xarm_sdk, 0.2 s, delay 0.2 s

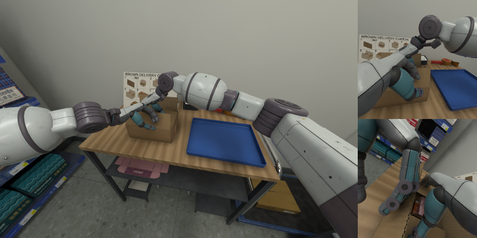R 785 123 113, 0 -2 -100, 30 95 -1, 119, tips 15 -29 142, 30 146 141, 5 148 142. L 669 92 168, 6 -65 -76, -97 13 -19, 28, tips 21 -34 153, 30 -82 155, 6 -83 155. Base. Camera 221 -5 536, 79 -4 -61, -6 -100 0
right.set_servo_cartesian([785.4, 123.1, 112.7, -179.2, 0.3, 162.5])
right.set_gripper_position(850)
right.move_thumb(15.2, -29.0, 141.9)
right.move_index(30.0, 146.2, 141.5)
right.move_middle(4.8, 148.1, 141.7)
left.set_servo_cartesian([669.0, 92.4, 168.4, -165.6, -38.6, -106.9])
left.set_gripper_position(201)
left.move_thumb(21.4, -34.0, 153.1)
left.move_index(29.8, -82.2, 154.7)
left.move_middle(6.2, -83.0, 155.0)
base.move(0.0, 0.0, 0.0)

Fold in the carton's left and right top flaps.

right.set_servo_cartesian([791.1, 122.9, 138.5, -179.7, -0.2, 162.2])
right.move_thumb(21.3, -31.5, 140.7)
right.move_index(30.0, 147.8, 140.4)
right.move_middle(5.9, 149.0, 141.7)
left.set_servo_cartesian([673.0, 91.5, 158.5, -168.3, -39.2, -105.9])
left.set_gripper_position(222)
left.move_thumb(21.6, -33.9, 153.2)
left.move_index(29.8, -81.5, 154.1)
left.move_middle(4.3, -89.1, 156.0)
base.move(-0.1, 0.1, 0.0)
